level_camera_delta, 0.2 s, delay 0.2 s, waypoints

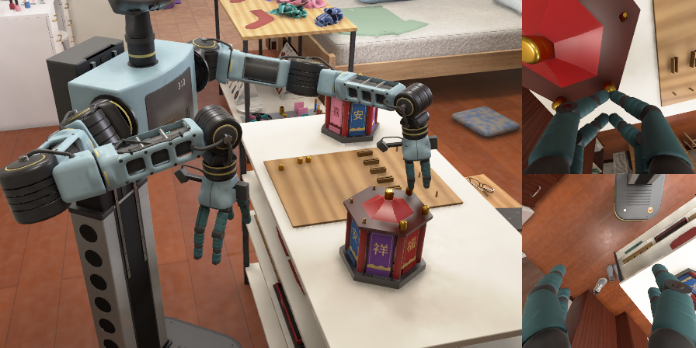R -80 665 891, 0 100 0, 40 0 92, 112, tips 19 -66 131, 19 66 131, -19 66 131, -19 -66 131. L 379 773 1242, 17 98 -2, 14 0 99, 0, tips 18 8 131, 19 -7 131, -19 -7 131, -19 7 131. Base. Camera 979, -1 51 86, 100 1 0

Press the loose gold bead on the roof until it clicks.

R501500500 L500514501500500499500t500494498i500509496m500510496r500490496 B500500500
